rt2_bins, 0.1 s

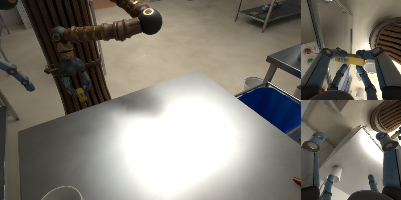R 750 -316 1275, 0 0 -100, 0 100 0, 195, tips 0 -110 179, 109 0 179, 0 109 179, -109 0 179. L 407 -64 961, 28 0 -96, -66 -72 -19, 48, tips 0 36 178, 32 3 177, -3 -32 177, -38 0 178. Camera 1296 -114 1602, -67 35 -66, 48 88 -2

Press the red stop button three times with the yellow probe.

0 129 128 128 128 128 128 0 128 128 128 128 128 128 128 128 128 128 128 128 124 128 127 128 128 128 212 128 128 128 128 128 128 128 128 128 128 128 128
